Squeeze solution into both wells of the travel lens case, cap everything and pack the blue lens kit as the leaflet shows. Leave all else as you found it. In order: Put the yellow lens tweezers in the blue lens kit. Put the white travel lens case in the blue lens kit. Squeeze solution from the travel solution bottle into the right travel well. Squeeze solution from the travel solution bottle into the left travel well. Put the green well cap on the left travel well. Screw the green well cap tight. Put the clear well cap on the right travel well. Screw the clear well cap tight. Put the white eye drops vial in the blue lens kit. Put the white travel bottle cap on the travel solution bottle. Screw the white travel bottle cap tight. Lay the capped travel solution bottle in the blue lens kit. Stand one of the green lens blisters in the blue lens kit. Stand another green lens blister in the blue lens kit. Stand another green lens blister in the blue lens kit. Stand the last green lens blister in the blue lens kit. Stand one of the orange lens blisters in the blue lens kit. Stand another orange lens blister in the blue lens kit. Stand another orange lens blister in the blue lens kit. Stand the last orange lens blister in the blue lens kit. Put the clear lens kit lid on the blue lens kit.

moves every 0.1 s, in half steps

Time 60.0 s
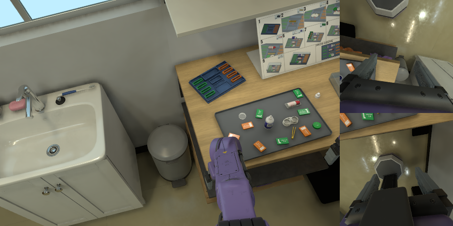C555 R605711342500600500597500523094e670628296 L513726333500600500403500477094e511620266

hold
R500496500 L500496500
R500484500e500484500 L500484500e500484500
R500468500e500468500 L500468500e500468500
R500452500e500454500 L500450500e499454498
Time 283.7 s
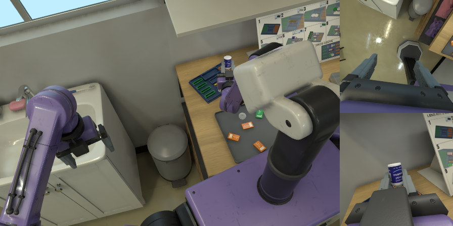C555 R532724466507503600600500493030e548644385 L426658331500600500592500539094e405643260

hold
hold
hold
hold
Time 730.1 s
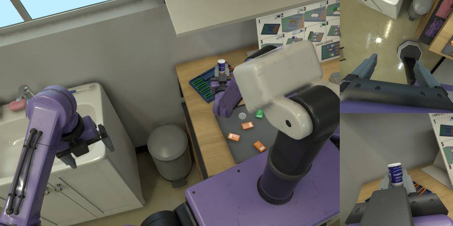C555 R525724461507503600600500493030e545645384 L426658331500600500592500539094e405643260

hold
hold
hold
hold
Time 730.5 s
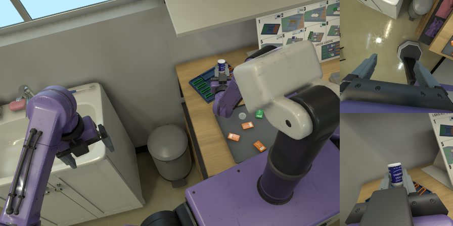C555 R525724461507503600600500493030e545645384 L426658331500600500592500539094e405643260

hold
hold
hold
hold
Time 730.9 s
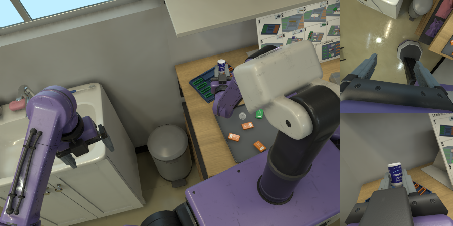C555 R525724461507503600600500493030e545645384 L426658331500600500592500539094e405643260

hold
hold
hold
hold
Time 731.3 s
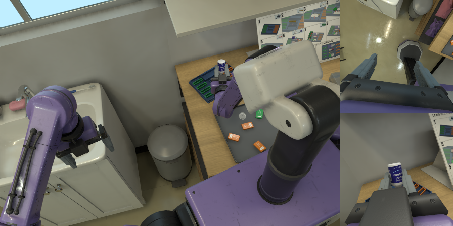C555 R525724461507503600600500493030e545645384 L426658331500600500592500539094e405643260

hold
hold
hold
hold
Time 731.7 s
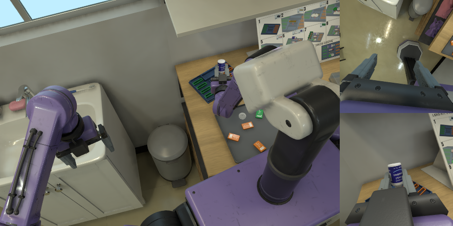C555 R525724461507503600600500493030e545645384 L426658331500600500592500539094e405643260

hold
hold
hold
hold
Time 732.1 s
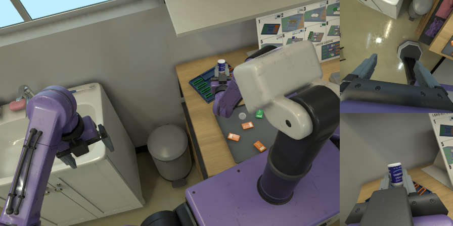C555 R525724461507503600600500493030e545645384 L426658331500600500592500539094e405643260

hold
hold
hold
hold
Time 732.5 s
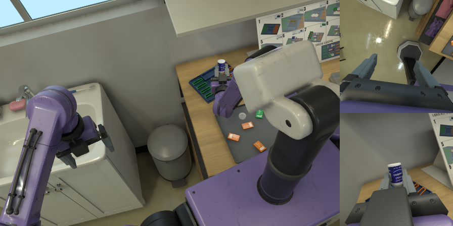C555 R525724461507503600600500493030e545645384 L426658331500600500592500539094e405643260

hold
hold
hold
hold
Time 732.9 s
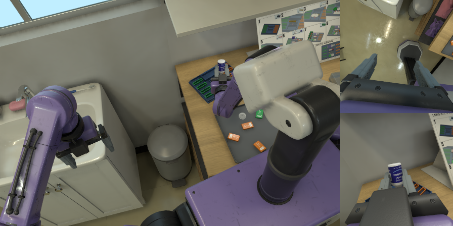C555 R525724461507503600600500493030e545645384 L426658331500600500592500539094e405643260

hold
hold
hold
hold
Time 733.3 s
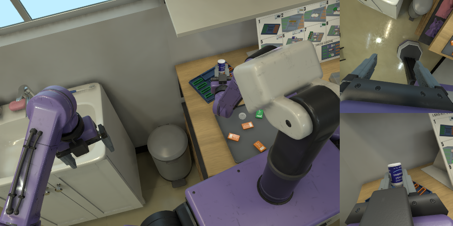C555 R525724461507503600600500493030e545645384 L426658331500600500592500539094e405643260

hold
hold
hold
hold
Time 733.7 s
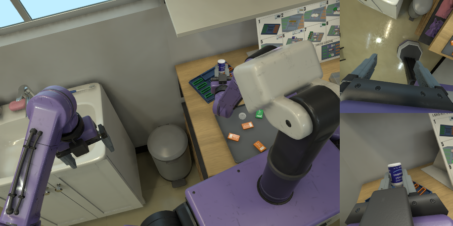C555 R525724461507503600600500493030e545645384 L426658331500600500592500539094e405643260

hold
hold
hold
hold
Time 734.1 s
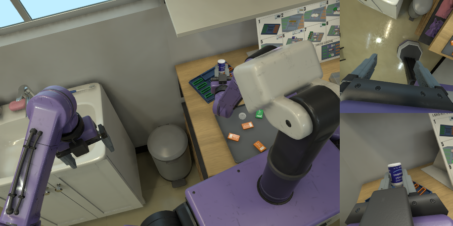C555 R525724461507503600600500493030e545645384 L426658331500600500592500539094e405643260

hold
hold
hold
hold
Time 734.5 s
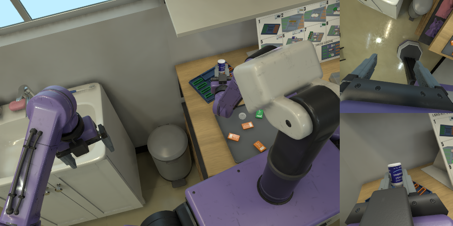C555 R525724461507503600600500493030e545645384 L426658331500600500592500539094e405643260

hold
hold
hold
hold
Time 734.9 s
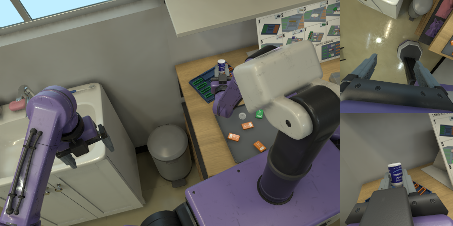C555 R525724461507503600600500493030e545645384 L426658331500600500592500539094e405643260

hold
hold
hold
hold
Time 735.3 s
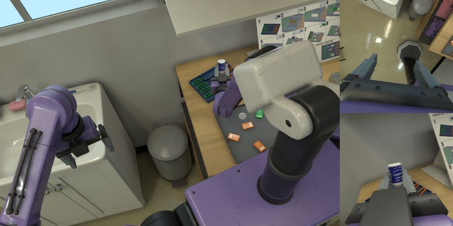C555 R525724461507503600600500493030e545645384 L426658331500600500592500539094e405643260

hold
hold
hold
hold
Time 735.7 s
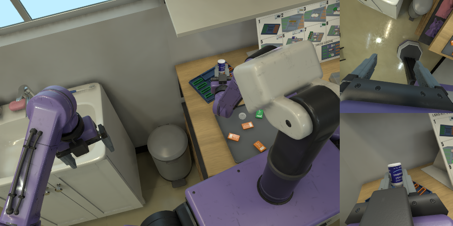C555 R525724461507503600600500493030e545645384 L426658331500600500592500539094e405643260

hold
hold
hold
hold
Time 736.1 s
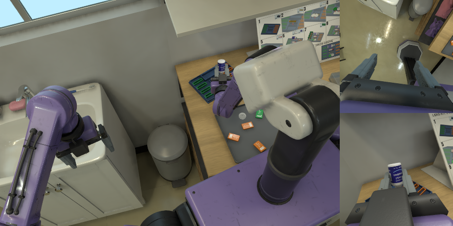C555 R525724461507503600600500493030e545645384 L426658331500600500592500539094e405643260

hold
hold
hold
hold
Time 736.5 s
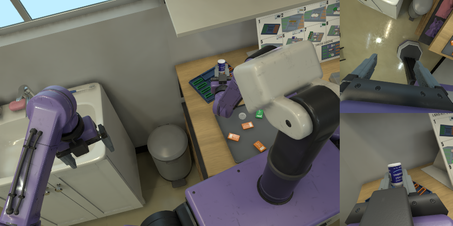C555 R525724461507503600600500493030e545645384 L426658331500600500592500539094e405643260

hold
hold
hold
hold
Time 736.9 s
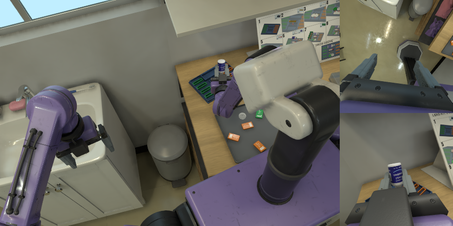C555 R525724461507503600600500493030e545645384 L426658331500600500592500539094e405643260

hold
hold
hold
hold
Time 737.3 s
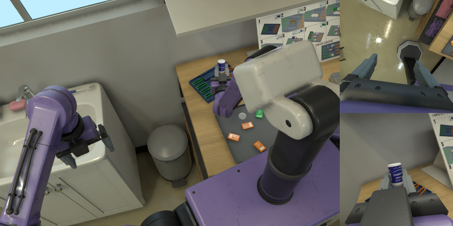C555 R525724461507503600600500493030e545645384 L426658331500600500592500539094e405643260

hold
hold
hold
hold
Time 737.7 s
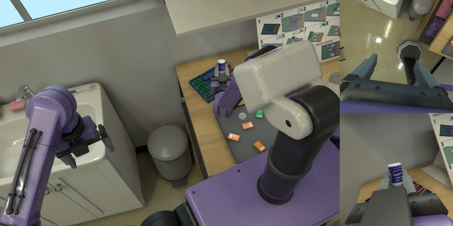C555 R525724461507503600600500493030e545645384 L426658331500600500592500539094e405643260

hold
hold
hold
hold
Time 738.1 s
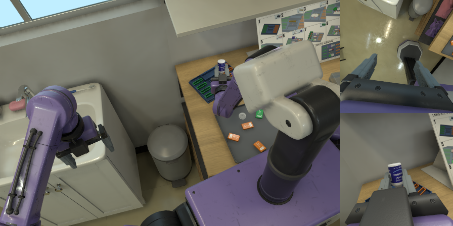C555 R525724461507503600600500493030e545645384 L426658331500600500592500539094e405643260

hold
hold
hold
hold
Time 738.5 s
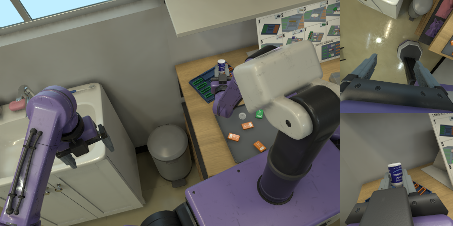C555 R525724461507503600600500493030e545645384 L426658331500600500592500539094e405643260

hold
hold
hold
hold
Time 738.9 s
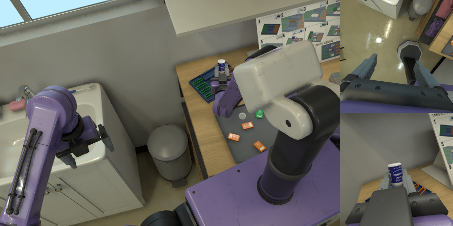C555 R525724461507503600600500493030e545645384 L426658331500600500592500539094e405643260

hold
hold
hold
hold
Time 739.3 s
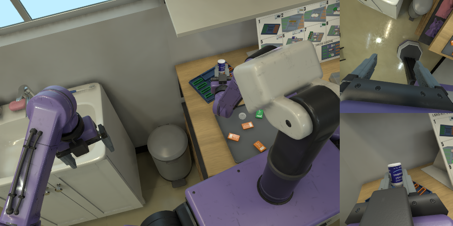C555 R525724461507503600600500493030e545645384 L426658331500600500592500539094e405643260

hold
hold
hold
hold
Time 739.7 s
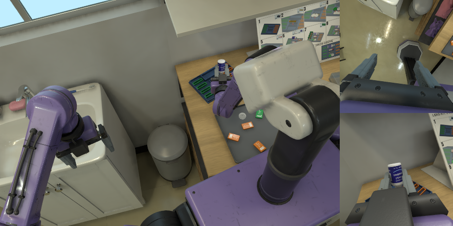C555 R525724461507503600600500493030e545645384 L426658331500600500592500539094e405643260

hold
hold
hold
hold
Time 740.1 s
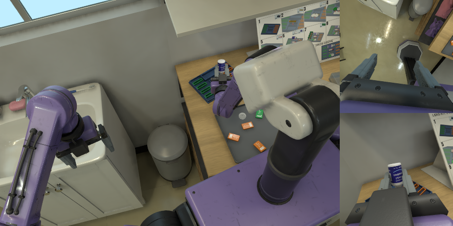C555 R525724461507503600600500493030e545645384 L426658331500600500592500539094e405643260

hold
hold
hold
hold
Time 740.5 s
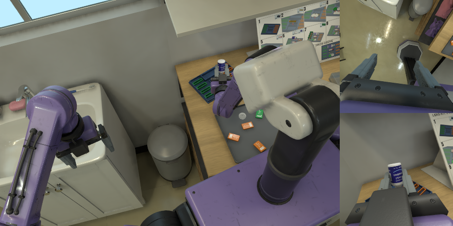C555 R525724461507503600600500493030e545645384 L426658331500600500592500539094e405643260

hold
hold
hold
hold
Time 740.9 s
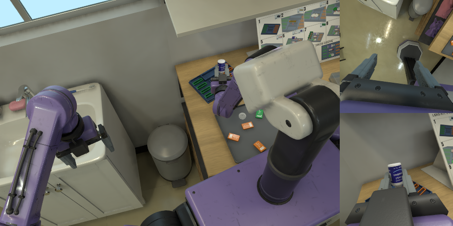C555 R525724461507503600600500493030e545645384 L426658331500600500592500539094e405643260

hold
hold
hold
hold
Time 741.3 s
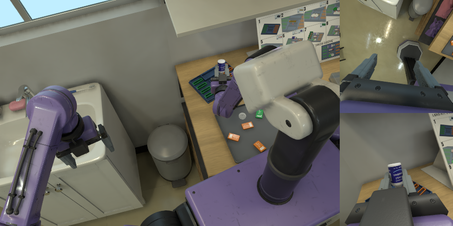C555 R525724461507503600600500493030e545645384 L426658331500600500592500539094e405643260

hold
hold
hold
hold
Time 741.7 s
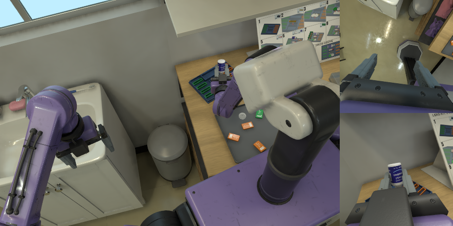C555 R525724461507503600600500493030e545645384 L426658331500600500592500539094e405643260

hold
hold
hold
hold
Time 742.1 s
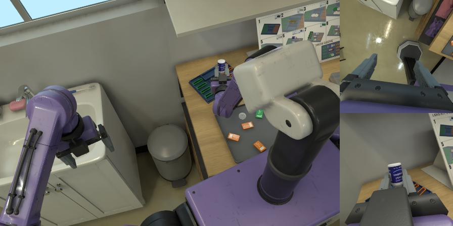C555 R525724461507503600600500493030e545645384 L426658331500600500592500539094e405643260

hold
hold
hold
hold
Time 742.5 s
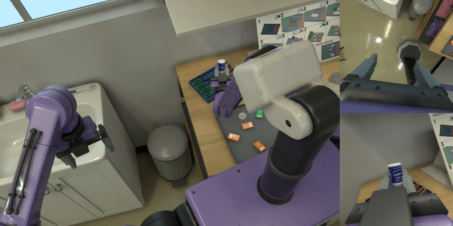C555 R525724461507503600600500493030e545645384 L426658331500600500592500539094e405643260

hold
hold
hold
hold
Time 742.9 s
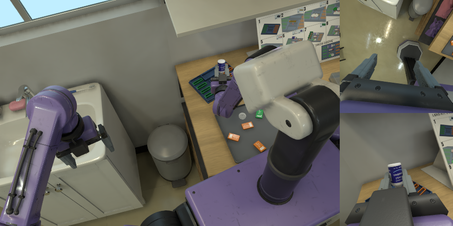C555 R525724461507503600600500493030e545645384 L426658331500600500592500539094e405643260

hold
hold
hold
hold
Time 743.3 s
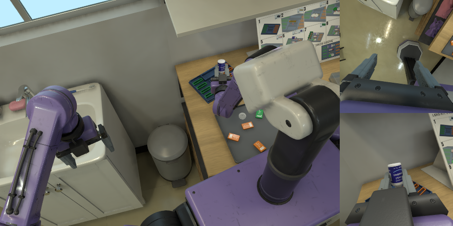C555 R525724461507503600600500493030e545645384 L426658331500600500592500539094e405643260

hold
hold
hold
hold
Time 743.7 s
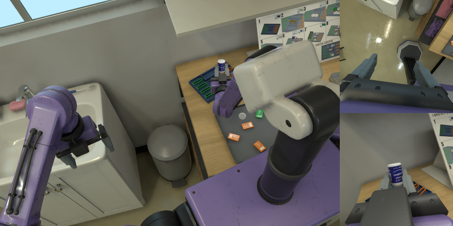C555 R525724461507503600600500493030e545645384 L426658331500600500592500539094e405643260

hold
hold
hold
hold
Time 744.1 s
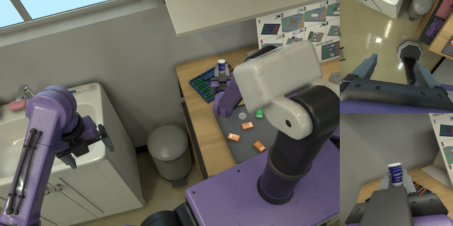C555 R525724461507503600600500493030e545645384 L426658331500600500592500539094e405643260

hold
hold
hold
hold
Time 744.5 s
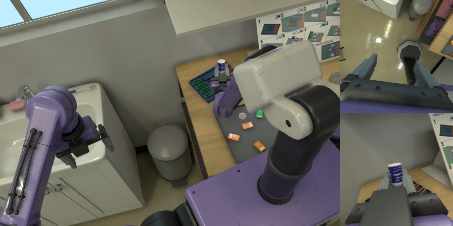C555 R525724461507503600600500493030e545645384 L426658331500600500592500539094e405643260

hold
hold
hold
hold
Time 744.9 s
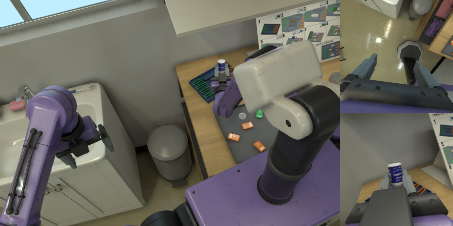C555 R525724461507503600600500493030e545645384 L426658331500600500592500539094e405643260

hold
hold
hold
hold
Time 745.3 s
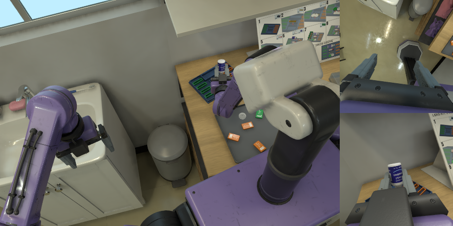C555 R525724461507503600600500493030e545645384 L426658331500600500592500539094e405643260

hold
hold
hold
hold
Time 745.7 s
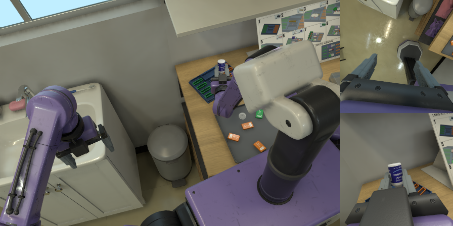C555 R525724461507503600600500493030e545645384 L426658331500600500592500539094e405643260

hold
hold
hold
hold
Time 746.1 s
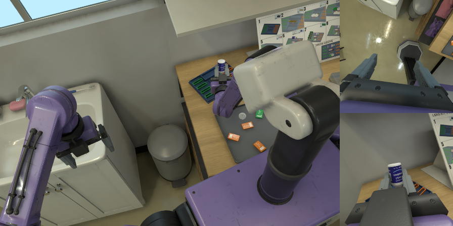C555 R525724461507503600600500493030e545645384 L426658331500600500592500539094e405643260

hold
hold
hold
hold
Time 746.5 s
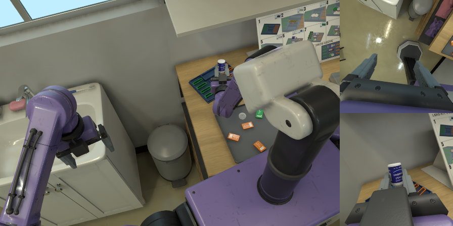C555 R525724461507503600600500493030e545645384 L426658331500600500592500539094e405643260

hold
hold
hold
hold
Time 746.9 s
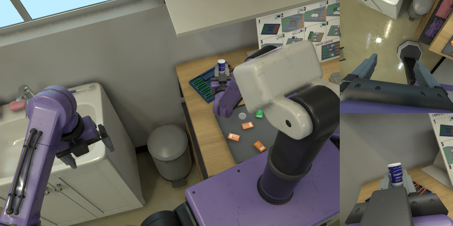C555 R525724461507503600600500493030e545645384 L426658331500600500592500539094e405643260

hold
hold
hold
hold
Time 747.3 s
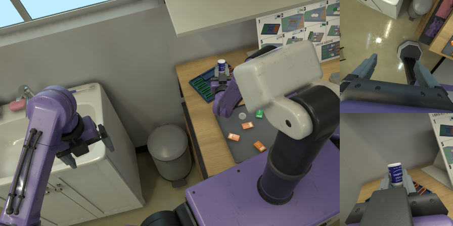C555 R525724461507503600600500493030e545645384 L426658331500600500592500539094e405643260

hold
hold
hold
hold
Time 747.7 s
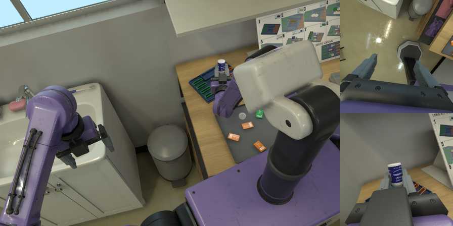C555 R525724461507503600600500493030e545645384 L426658331500600500592500539094e405643260

hold
hold
hold
hold
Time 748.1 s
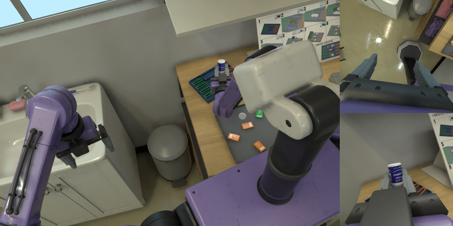C555 R525724461507503600600500493030e545645384 L426658331500600500592500539094e405643260

hold
hold
hold
hold
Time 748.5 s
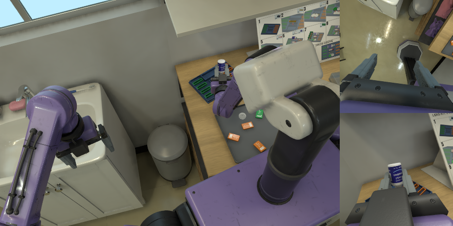C555 R525724461507503600600500493030e545645384 L426658331500600500592500539094e405643260

hold
hold
hold
hold
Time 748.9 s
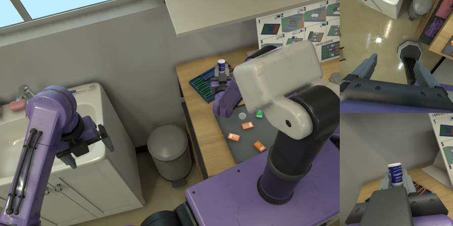C555 R525724461507503600600500493030e545645384 L426658331500600500592500539094e405643260

hold
hold
hold
hold
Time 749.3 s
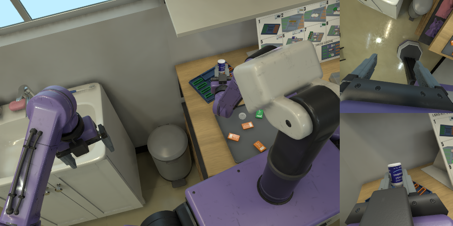C555 R525724461507503600600500493030e545645384 L426658331500600500592500539094e405643260

hold
hold
hold
hold
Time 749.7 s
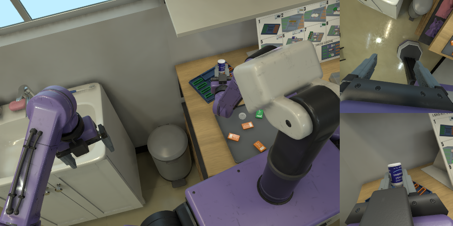C555 R525724461507503600600500493030e545645384 L426658331500600500592500539094e405643260

hold
hold
hold
hold
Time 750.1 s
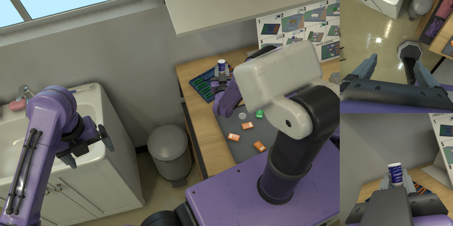C555 R525724461507503600600500493030e545645384 L426658331500600500592500539094e405643260

hold
hold
hold
hold
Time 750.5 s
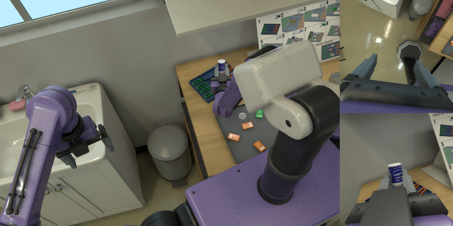C555 R525724461507503600600500493030e545645384 L426658331500600500592500539094e405643260

hold
hold
hold
hold
